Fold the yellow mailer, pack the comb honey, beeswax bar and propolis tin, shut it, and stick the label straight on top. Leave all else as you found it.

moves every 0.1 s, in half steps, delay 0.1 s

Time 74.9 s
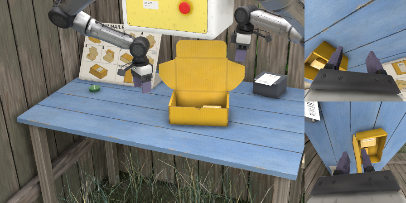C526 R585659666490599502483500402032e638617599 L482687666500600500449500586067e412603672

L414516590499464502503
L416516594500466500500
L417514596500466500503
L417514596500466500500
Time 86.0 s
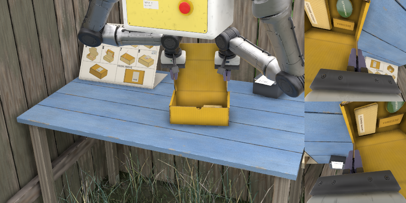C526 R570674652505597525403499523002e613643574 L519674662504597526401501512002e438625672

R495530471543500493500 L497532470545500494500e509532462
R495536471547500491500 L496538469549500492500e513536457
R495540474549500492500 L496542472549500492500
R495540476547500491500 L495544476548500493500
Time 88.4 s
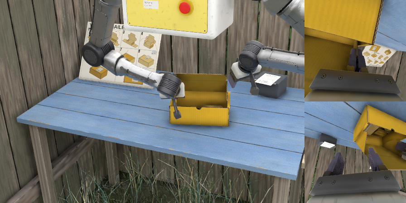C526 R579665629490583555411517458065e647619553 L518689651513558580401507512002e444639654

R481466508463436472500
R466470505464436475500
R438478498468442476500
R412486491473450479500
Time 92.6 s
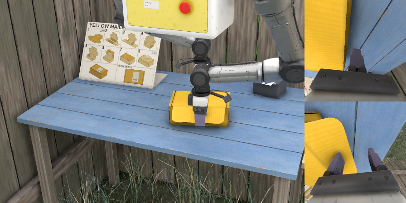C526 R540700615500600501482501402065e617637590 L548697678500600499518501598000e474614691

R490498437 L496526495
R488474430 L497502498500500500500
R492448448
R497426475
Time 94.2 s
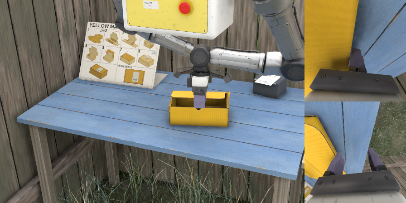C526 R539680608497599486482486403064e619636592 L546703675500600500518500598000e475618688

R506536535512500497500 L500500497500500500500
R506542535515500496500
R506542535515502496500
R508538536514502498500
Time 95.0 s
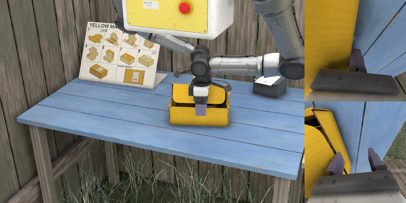C526 R542694624500600499483499401065e618635595 L546703675500600500518500598000e475618688

R503504510 L499524494
R503504500511500498500 L499526494502500501500
R502508501520500497500 L500524497503500500500
R500508503524502495500 L498528499506500499500
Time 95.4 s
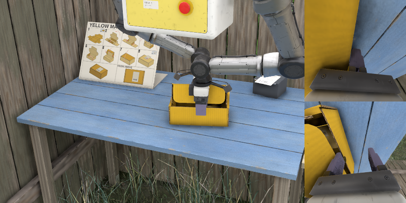C526 R542695625501600504483505402065e618635595 L547705675500600500518500598000e476619687

R500506503524502495500 L498532499510500500500
R500504497522500497500 L498534503513500500500
R499504492520500497500 L499530504517500498500
R499500494514500498500 L499528504517500498500
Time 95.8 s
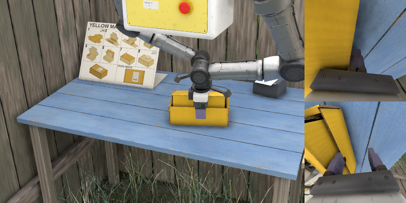C526 R542697624504598521483522404065e617637591 L547709676502600504518495598000e477621685

R502492497 L498528503513500500500
R512462481508502499500e519492495 L496530502512500501500
R526434472514502498493 L496530502513500500500
R554444506524502495500
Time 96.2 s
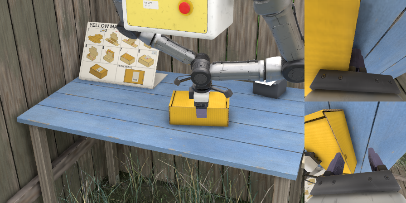C526 R544689621505596528482529406065e621635589 L547711676502600509518491598000e477622684

R582466554530502493487 L497514500507500500500
R594476581534502491500 L498478503502500501500
R594478584536502492482e561452499 L496434505496500502500e483466529
R592480587536504492500e555452497 L494402505492500501500e474450541
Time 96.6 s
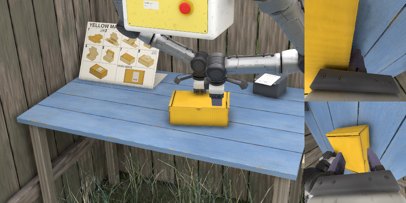C526 R561684633511587548483549414055e631629587 L547707676502600507518493598000e476621685

R595482590536504492491e547458491 L488396503490500503500
R594488584536502492500e540464487 L464410488492500501500
R594496581536502492495e532472487 L438424473494500501500
R591506582536502492500e521482489 L418442466496500502500
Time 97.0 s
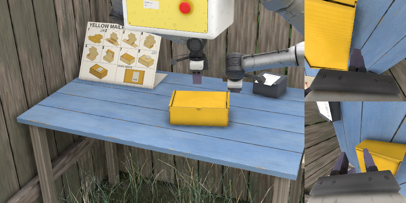C526 R582681652517570569485571431037e642620586 L541686675501600501518499598000e469611693

R590514583536502492495e510492493 L417458464
R591520582535504494500e500500497 L447478474
R592522580535504494494e492508504 L478494489
R592522580536502492500e484514511
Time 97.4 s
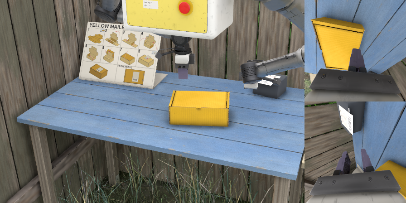C526 R602683669522549584488587452027e644618585 L528679669500600500518500598000e454606694

R584522574533502493500e477518517
R549514545520502497500
R516506515
hold
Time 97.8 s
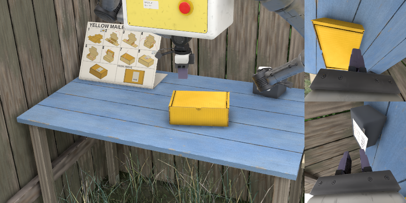C526 R616687682524531592492595470025e641620587 L528679670500600500518500598000e454606694

R498502499500500500500
hold
R497504500503502500500
R494522505511508496500
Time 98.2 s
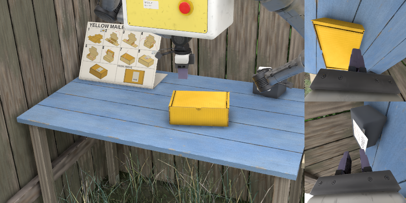C526 R616687682524531592492595470025e641620587 L528679670500600500518500598000e454606694

R489540512520514493497
R484546518526514492500
R490542523526514492500
R509528532519510495500
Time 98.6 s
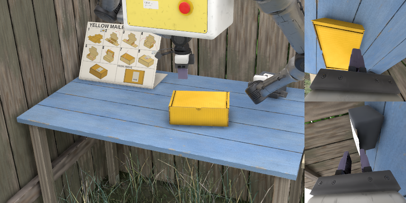C526 R614695685534515593495599486025e630629591 L527679670500600500518500598000e454606694

R522514537511504496500
R522504527504502498495
hold
R498502499
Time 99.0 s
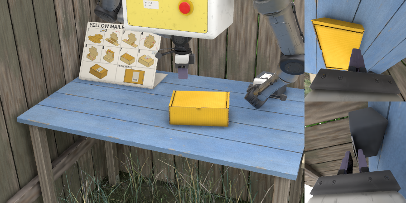C526 R618697691537507593497600494017e619633598 L528679670500600500518500598000e454606694

R498500499500500500482
hold
hold
hold
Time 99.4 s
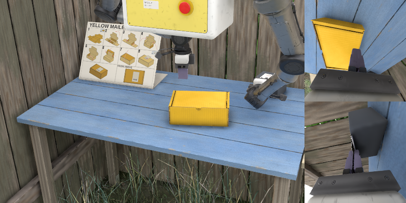C526 R617697691537507592497600494000e619633598 L528679670500600500518500598000e454606694

R497502498
R490494487
R481488473
R475482463497500500500
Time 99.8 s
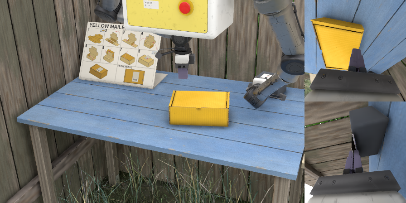C526 R616696689537507593497600494000e620633597 L528679670500600500518500598000e454606694

R477478467497500500500e531492476
R479476471497500500500
R479478471
R479478469497500500500
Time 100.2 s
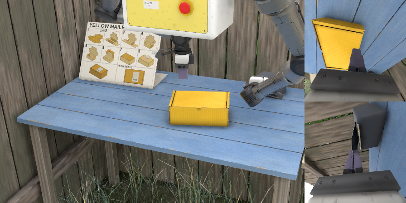C526 R610691681537509592497600492000e627631589 L528679670500600500518500598000e454606694

R479480471
R488488483499500502500
R496496495
hold
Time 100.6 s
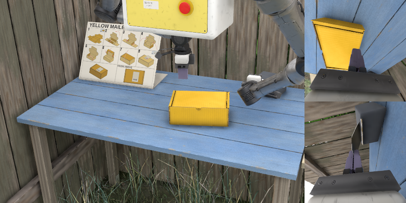C526 R607688677537511592496599490000e630631586 L528679670500600500518500598000e454606694

hold
R483468492500496500500
R463440479500492500500
R445448463500486500500e525486481
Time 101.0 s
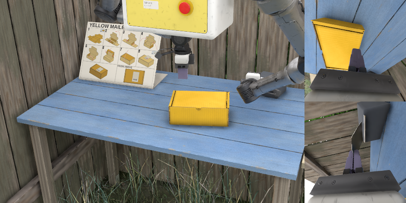C526 R604682675535511593496599490000e633629584 L528679670500600500518500598000e454606694

R425472453500482500500e511496483
R414486447500480500500e498508483
R411494445503480500500e489514484
R414502445503480500500e484516488
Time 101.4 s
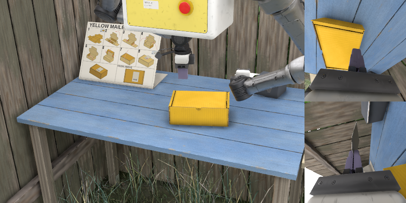C526 R588678666523511597497599489000e634629581 L527679670500600500518500598000e454606694

R413508446500480500500e480518490
R413510449500480500500e477520490
R414510447500480500500e474522491
R416512446500482500500e472522491
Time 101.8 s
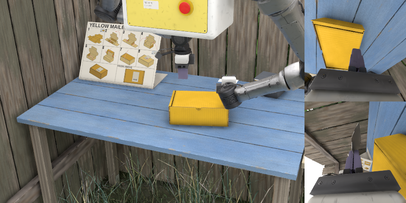C526 R569679655509510599499599490000e630633578 L528679670500600500518500598000e454606694

R413510446500480500500e468520493
R413510446500480500500e468520493
R420510450500482500500e468520496
R451506468500488500500
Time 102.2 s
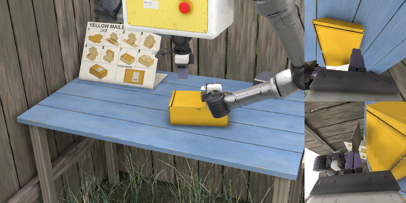C526 R549682642493510599501599490000e621639576 L528679670500600500518500598000e454606694

hold
R502500501
hold
R500502500 L504502498
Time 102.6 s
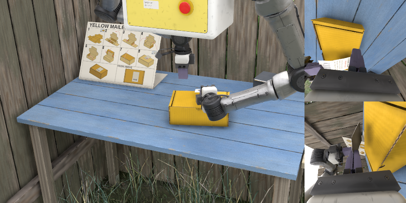C526 R547682641491510599501599490000e621639576 L528679670500600500518500598000e454606694

R500512500 L530506490
R502522501 L559510479
R502528501 L573510473
R502528501 L573512473
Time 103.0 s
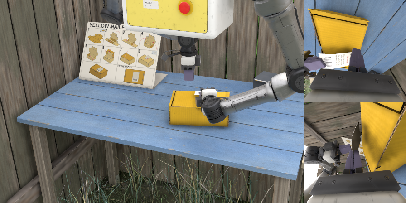C526 R547686641491510599501599490000e619640576 L538681666500600500518500598000e464611693

R499526502 L567522475
R500524500 L559536479
R500516500 L537556488
L515566494
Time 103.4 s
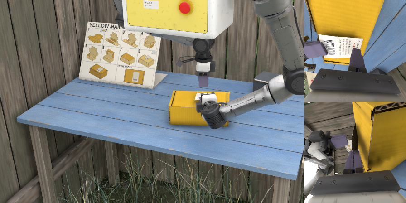C526 R547691641491510599501599490000e617641576 L550689661500600500518500598000e477617689

L501550498
R498500499 L498526499e504506495
L499514502e503500500
L499514502
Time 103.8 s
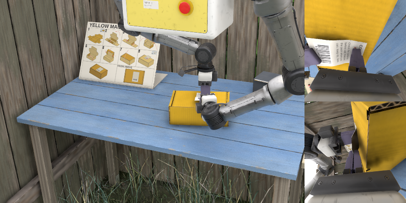C526 R546691641491510599501599490000e616641576 L550695661500600500518500598000e478620686

L499514502500498500500
L499514502
hold
hold
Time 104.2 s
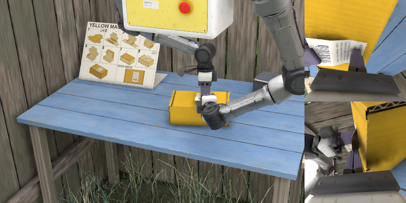C526 R547691641491510599500599490000e616641576 L550696661501600499518500598000e478619686

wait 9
R501500498498500499514
hold
R500500500501500498500
hold
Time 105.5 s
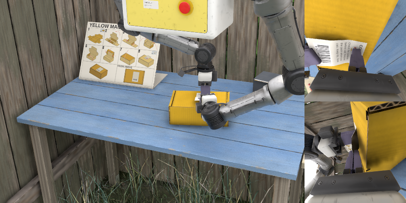C526 R547691641491511599500599489000e617641576 L550696661501600499517500598000e478619686

hold
hold
hold
hold
